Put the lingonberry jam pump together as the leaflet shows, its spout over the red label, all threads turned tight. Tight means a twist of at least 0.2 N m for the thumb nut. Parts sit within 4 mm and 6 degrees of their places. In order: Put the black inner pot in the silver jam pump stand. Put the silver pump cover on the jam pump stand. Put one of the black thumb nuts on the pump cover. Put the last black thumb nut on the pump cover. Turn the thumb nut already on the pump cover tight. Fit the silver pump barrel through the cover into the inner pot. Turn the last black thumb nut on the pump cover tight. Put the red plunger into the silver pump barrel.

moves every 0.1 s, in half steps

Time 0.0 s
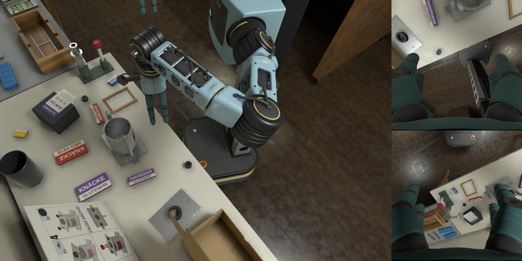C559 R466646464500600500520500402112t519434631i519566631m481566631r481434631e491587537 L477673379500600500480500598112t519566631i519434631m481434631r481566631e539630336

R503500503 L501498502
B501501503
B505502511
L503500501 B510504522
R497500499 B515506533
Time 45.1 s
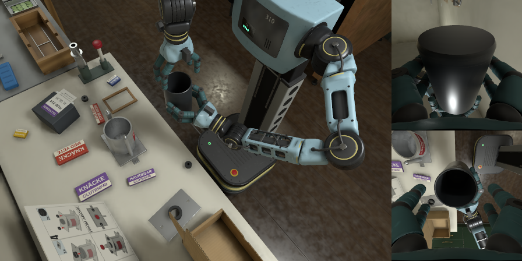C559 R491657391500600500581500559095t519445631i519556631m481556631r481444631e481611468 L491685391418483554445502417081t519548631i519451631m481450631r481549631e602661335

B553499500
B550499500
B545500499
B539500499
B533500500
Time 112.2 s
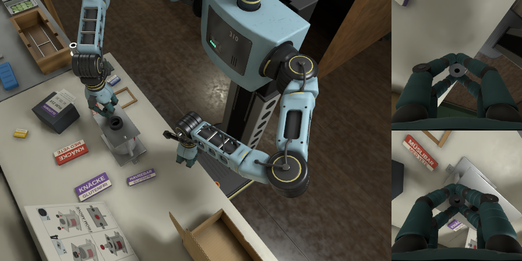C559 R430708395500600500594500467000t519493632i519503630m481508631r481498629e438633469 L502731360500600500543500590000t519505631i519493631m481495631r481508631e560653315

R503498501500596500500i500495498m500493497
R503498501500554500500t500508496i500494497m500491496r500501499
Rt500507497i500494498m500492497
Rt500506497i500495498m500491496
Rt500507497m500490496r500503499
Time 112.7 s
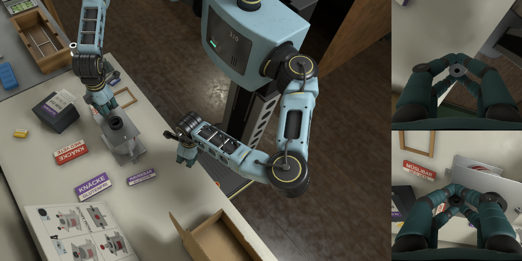C559 R430708395501600500579500439000t519494632i519501630m481509632r481498629e438633469 L502731360500600500543500590000t519505631i519493631m481495631r481508631e560653315

Ri500495497
R501498502500498500500t500505497i500497498m500492496r500501499
R501498502500492500500t500496499i500507500m500501498r500492501
R501498502500468500500t500486500i500518501m500511499r500482502e501496497
R501498502498428501500t499482501i500522502m500514500r500479503
R501498504498392501500t499484500i500523501r500479502
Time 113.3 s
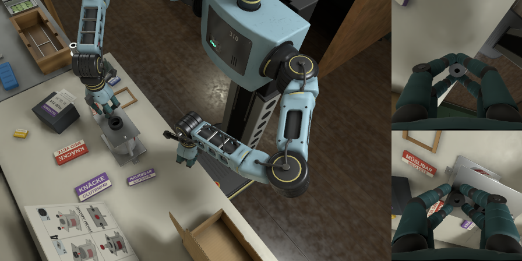C559 R430708395500600500591500459019t519481632i519516631m481518631r481483631e438632469 L502731360500600500543500590000t519505631i519493631m481495631r481508631e560653315

R501500504500370500500t500492500r500488501
R499500504500364500500i500506500r500496500
R499500504500360500500i500500501
R499500504500360500500i500498501r500501500
R499498504500360500500i500498500r500501500e499506498
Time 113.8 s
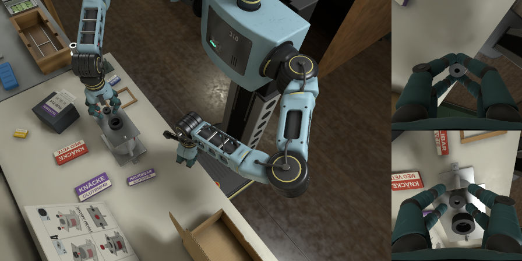C559 R430708396501600500590499543033t519476631i519525631m481523631r481475631e437635470 L502731360500600500543500590000t519505631i519493631m481495631r481508631e560653315

R501498504500360500500t500501500
R503498501500360500500
R503500501498360501500
R503500501500360500500
R501498502500360500500
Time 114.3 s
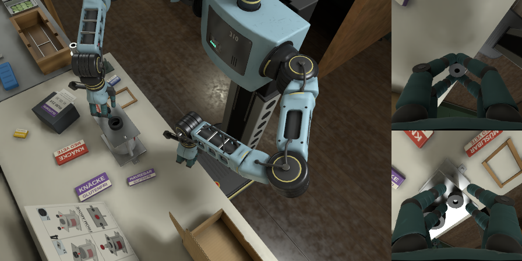C559 R430708396501600500503499600030t519477631i519523631m481523631r481476631e437636470 L502731360500600500543500590000t519505631i519493631m481495631r481508631e560653315

R501498502500360500500e500504500
R503498501500360500500
R503500501500360500500
R503500501500360500500
R501500502499360498500
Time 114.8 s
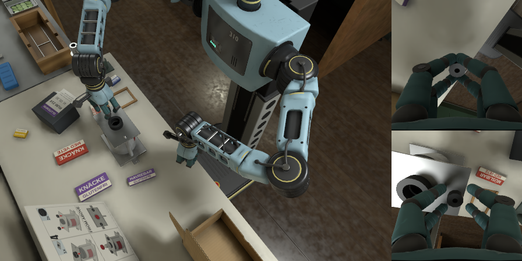C559 R430708396500600501418500557030t519477631i519523631m481523631r481476631e437637470 L502731360500600500543500590000t519505631i519493631m481495631r481508631e560653315

R502498506499384498500
R504498511500426500500e500498511
R508498516e500494511
R509498520500488500500
R508496521
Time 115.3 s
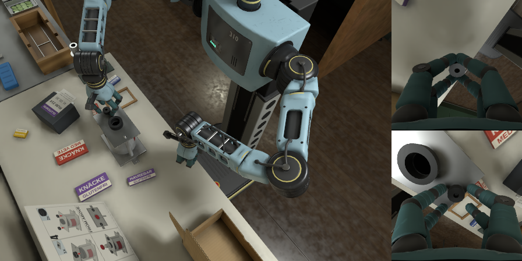C559 R431708398500600501402500518030t519477631i519523631m481523631r481476631e437637472 L502731360500600500543500590000t519505631i519493631m481495631r481508631e560653315

R506498517
hold
hold
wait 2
Rt500505500i500495500m500494500r500505500
R503498503
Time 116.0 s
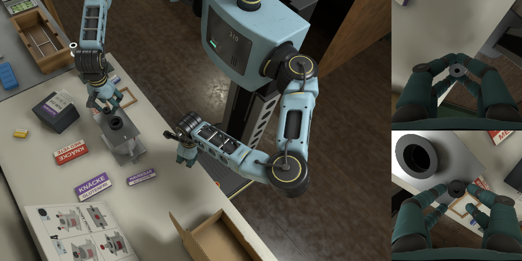C559 R431708399500600501402500518029t519477631i519523631m481523631r481477631e437637474 L502731360500600500543500590000t519505631i519493631m481495631r481508631e560653315

Rt500506500r500505500
Rt500501500i500498500m500494500r500505500
Ri500500499m500494500r500505500
Rm500494500r500505500
Rm500494500r500505500
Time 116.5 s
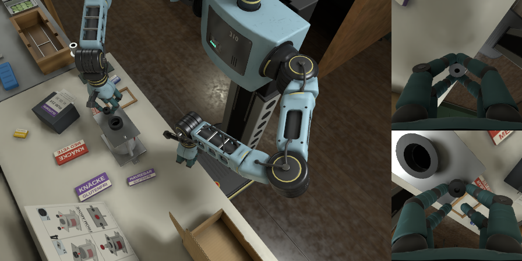C559 R431707400500600501402500518025t519480632i519521631m481514631r481484631e437637474 L502731360500600500543500590000t519505631i519493631m481495631r481508631e560653315

Rm500494500r500505500
R501498502498502501500i500501501m500494500r500505500
Rm500494500r500505500
Rr500505500
Rr500505500
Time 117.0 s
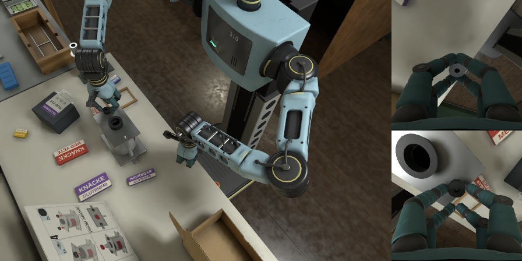C559 R431707400500600500402500519026t519480632i519522632m481506632r481491631e437637475 L502731360500600500543500590000t519505631i519493631m481495631r481508631e560653315

Rt500502499i500498499m500498499r500501499
Rt500514494i500479492m500481489r500518490
Rt500526487i500463480m500466474r500533476
R503498501500504500500t500533481i500456469m500459462r500541464
R504498501500514500500t500531482i500457470r500540465
R506498500500528500500
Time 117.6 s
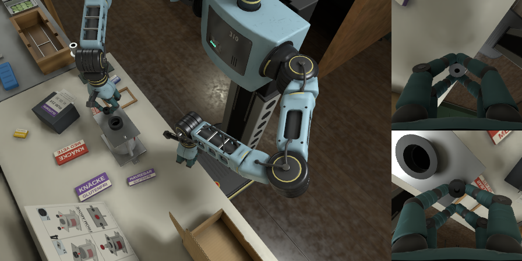C559 R431708400500600500402500522019t519483630i519518630m481503630r481494630e437637475 L502731360500600500543500590000t519505631i519493631m481495631r481508631e560653315

R506498500500538500500t500530483
R508498499500544500500
R508498499500546500500
R508498499500546500500
R506498500500546500500
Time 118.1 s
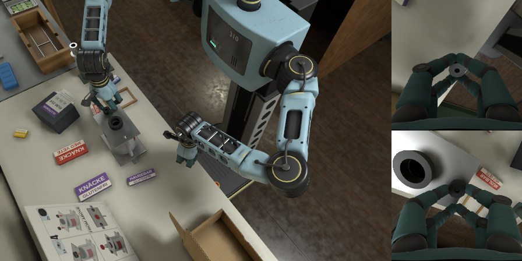C559 R433708399500600501412500548019t518483630i519518630m481503630r481494630e437637474 L502731360500600500543500590000t519505631i519493631m481495631r481508631e560653315

R506498498498546501500
R506498498498546501500
R506498498498544501500
R504498501500532500500
hold
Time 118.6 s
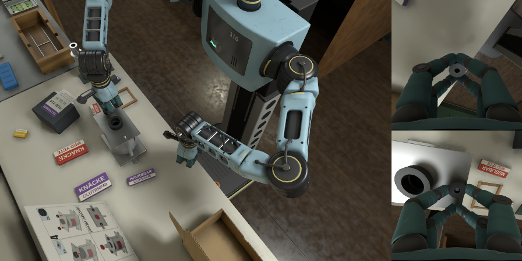C559 R433708398500600500430500571019t518483630i519518630m481503630r481494630e437637473 L502731360500600500543500590000t519505631i519493631m481495631r481508631e560653315

hold
hold
hold
Rt501523489i499465480m500468475r500532477 L497484503500490500500
Rt500508497i500487495m500488493r500512494 L487466505500478500500
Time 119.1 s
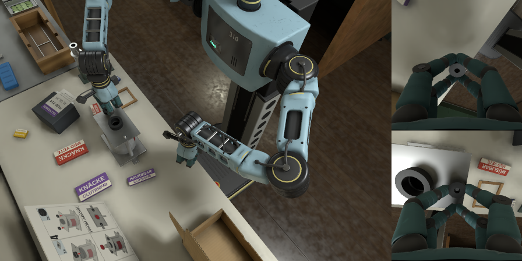C559 R434708398500600501431500573019t518483630i519518630m481503630r481494630e437637473 L502729360500600500540500591000t519505631i519493631m481495631r481508631e560653315

Rt500499500i500501500m500501500r500499500 L467446508500462500500
R501496502t500497500i500503500m500503500r500497500 L445434514500450500500
R503488501t501496500i500505500m500505500r500495500 L423428517500438500500
R501480502t501488500i500512500m500521500r500482500 L405428520500430500500
R501468502t501487500 L394432524500426500500e412476532
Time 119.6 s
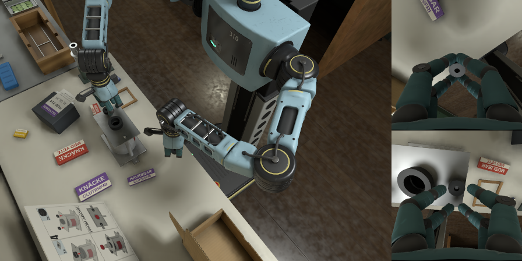C559 R434706398500600500432500574036t518474630i519526631m481514631r481484631e437637473 L488716362500600500502500600000t519505631i519493631m481495631r481508631e551650317

R498456505500506500500t501493501i500505501r500485501e503478508 L389436523500424500500
R486442524500526500500t500501501i500499500m500509500e503472526 L388436526499424503500
R472434551500550500500t500504501e505466547 L387436524499424503500
R452442579500568500500i500498500 L386440527499424503500
R440458599500578500500r500499500 L386446527499424503500
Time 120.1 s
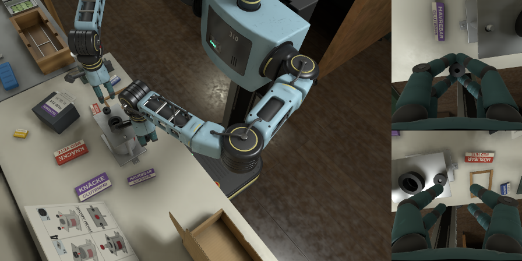C559 R428695407500600500455500589039t518472631i519528631m481527631r481473631e438632481 L465704367501600500450500587000t519505631i519493631m481495631r481508631e532644327

R432476610500582500500 L392460525499428503500
R429486613500584500500 L403478520499436503500
R427492616500584500500 L430500513499454503500
R429492615502584499500 L462518506499470503500
R429494615502584499500 L487520500
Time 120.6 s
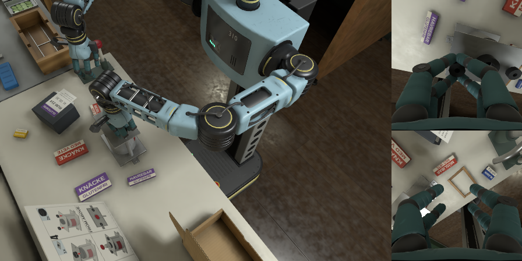C559 R413692430501600499513501599039t518472631i519528631m481527631r481473631e441633500 L448702371501600500422501563000t519505631i519493631m481495631r481508631e519644340

R430492613502584499500 L499514498
R429494613503584501500 L503506497501498502500
R429494613503582501500
R433494608503578501500e520506537
R440494599503570501500e517502528
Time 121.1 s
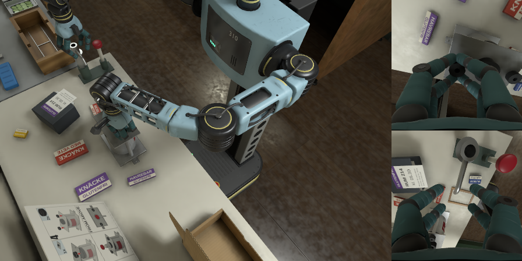C559 R398691453501600499565500576039t518472631i519528631m481527631r481473631e446637512 L448703370500600500421500562000t519505631i519493631m481495631r481508631e519645340

R453496577503556501500
R467496555501540502500
R481496530501524502500
hold
R499498504
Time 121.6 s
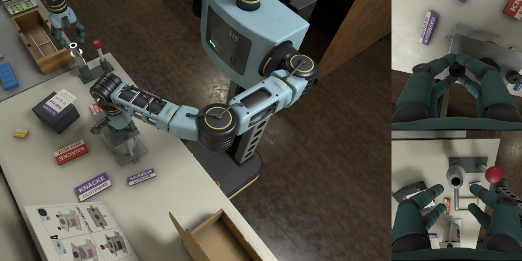C559 R392691462500600500581500559039t518472631i519528631m481527631r481473631e448637515 L448703370500600500421500562000t519505631i519493631m481495631r481508631e519645340

L503498501
hold
R504498501500500500500
L504500499
L504504499
L506508498
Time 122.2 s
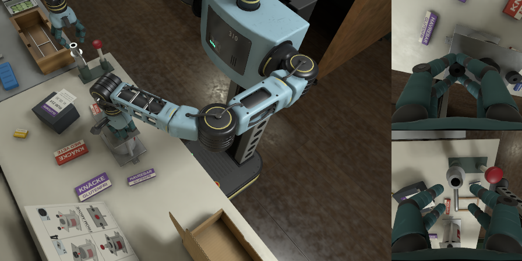C559 R392691462500600500581500559039t518472631i519528631m481527631r481473631e448637515 L448703370500600500421500562000t519505631i519493631m481495631r481508631e519645340

R502498499 L504508499
L504508499
L504508499
L504508501
L504508501
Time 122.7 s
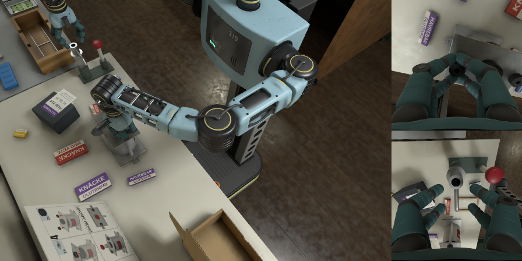C559 R392691462500600500581500559039t518472631i519528631m481527631r481473631e448637515 L448705370500600500421500562000t519505631i519493631m481495631r481508631e519646340

L503508501
L502506499
L502504499
hold
Li500507497m500505498r500496498
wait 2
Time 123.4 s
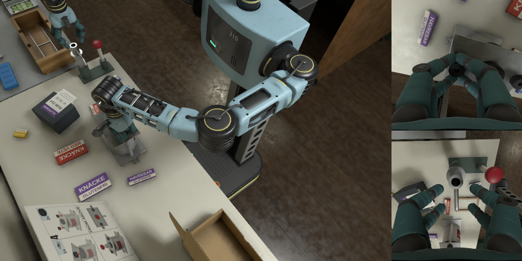C559 R392691462500600500581500559039t518472631i519528631m481527631r481473631e448637515 L448706370500600500421500562000t519505631i519493632m481494631r481508631e519647340

R504516499 L503502501500516500500t499495498i500509497m500507497r500494498
R503532497 L503502501500536500500t499494497i500510496m500508496r500492497
R501548497 L503502501500574500500
R502552499 L502500499500606500500e499496503
R502548499 L504500499500630500500t500495498
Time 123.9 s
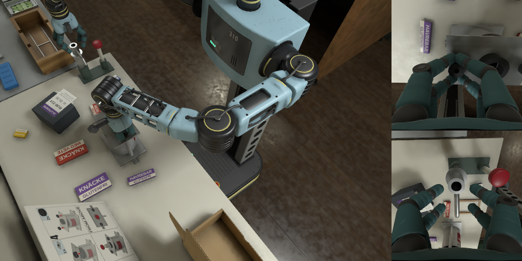C559 R392697462500600500581500559039t518472631i519528631m481527631r481473631e448638514 L448707370500600500446500584000t519504631i519493632m481495631r481507631e519647341

R504538499 L504500499500642500500
R504522499 L504500499500644500500
R504510499 L502500499500646500500e501502502
L503500501500646500500
L503500501500646500500
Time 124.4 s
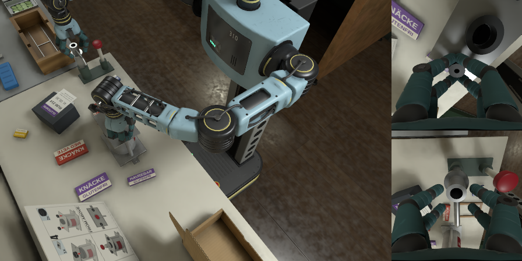C559 R392702462500600500581500559039t518472631i519528631m481527631r481473631e447639514 L448707370500600500542500591000t519504631i519493632m481495631r481507631e519647340

L503500501500646500500e499496503
L502500499500646500500
L502500499500646500500
L504500501500646500500
L504500501500646500500e495502504
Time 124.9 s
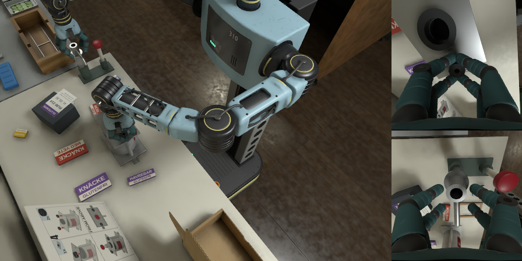C559 R392702462500600500581500559039t518472631i519528631m481527631r481473631e447639514 L448707370500600500599500510000t519504631i519493632m481495630r481508631e519647340

L504500501500646500500
L502500499500646500500
L503500501500646500500e494500507
L503500501500646500500
L504500499500646500500
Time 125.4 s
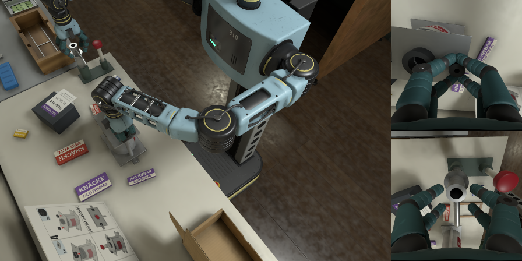C559 R392702462500600500581500559039t518472631i519528631m481527631r481473631e447639514 L448707370500600500560500420000t519504631i519493632m481495630r481508631e519647340

L504500499500646500500
L504500499500646500500e495496504
L504500499500644500500
L504498499500644500500
L504498499498646501500i500508496
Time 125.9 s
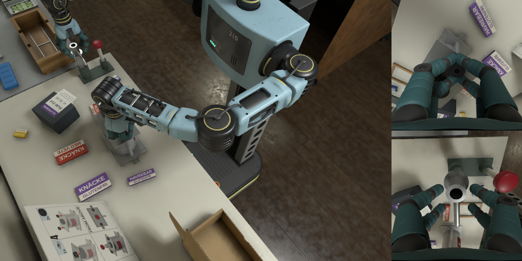C559 R392702462500600500581500559039t518472631i519528631m481527631r481473631e447639514 L448707370500600500463500407000t519502630i519495631m481498629r481505630e519647340

L502500499498646501500e496498506
L502500499500646500500
L502500499500646500500
L502498499500646500500
L502498499500638500500
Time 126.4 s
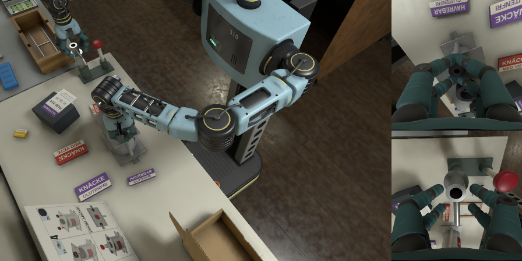C559 R392702462500600500581500559039t518472631i519528631m481527631r481473631e447638514 L448707370500600500401500485000t519502630i519495631m481498629r481505630e519647341

L502498499500600500500
L504500499501556502500
hold
hold
hold
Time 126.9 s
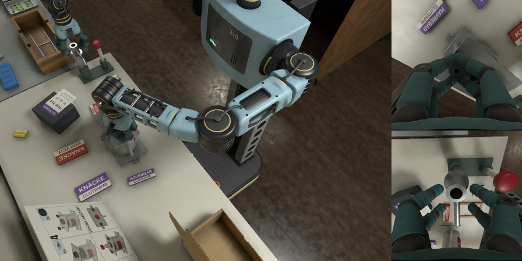C559 R392702462500600500581500559039t518472631i519528631m481527631r481473631e447638514 L448707370500600500404500528000t519502630i519495631m481498629r481505630e519647340

L502498499
hold
hold
R504498499
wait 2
Rt500505500i500495500m500495500r500505500 L502498499500494500500t499498499i500507497m500503498r500496498
L502498499500482500500t499504500i500500499m500497500r500502500
Rt500505500m500495500r500505500 L502498499500444500500t499510501i500493500m500490501r500508501
Rt500506500i500495500m500495500r500505500 L503498501500404500500t499512501i500491500m500489501r500510501
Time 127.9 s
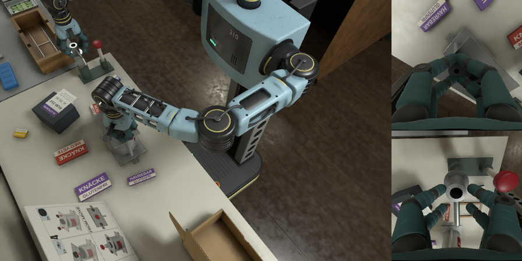C559 R392702462500600500581500559030t518477631i519524631m481523631r481477631e447638514 L448707370500600500402500518000t519505630i519494630m481495630r481506630e519648341

Rt500505500i500495500m500495500r500505500 L504498501500374500500t500512501i500490500m500489501r500511501
R504498499t500506500m500495500r500505500 L504498501500360500500i500491501m500491502r500508501e499498503
Rt500500499i500501500m500495500r500505500 L504498501500356500500t500502500i500495501m500496501r500503501
Rm500495500r500505500 L504498499500354500500t500499500i500499500m500500501r500500501
Rt500499499m500495500r500505500 L504498501500354500500i500501500m500501500r500499500
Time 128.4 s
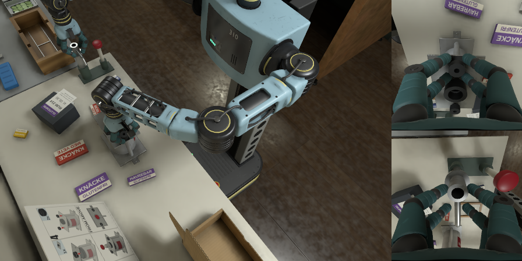C559 R392702461500600500581500559028t518480631i519523631m481517631r481483631e447638514 L448707370500600500428500431016t519516631i519484631m481484631r481516631e519648341

Ri500499500m500495500r500505500 L504500499500352500500e499504503
Rm500495500r500505500 L504500499500352500500
Rm500495500r500505500 L504498499500354500500i500501500m500501500
Rm500499500r500503500 L504498501500354500500e499500503
Rt500512496i500481493m500483491r500518491 L503498501500354500500
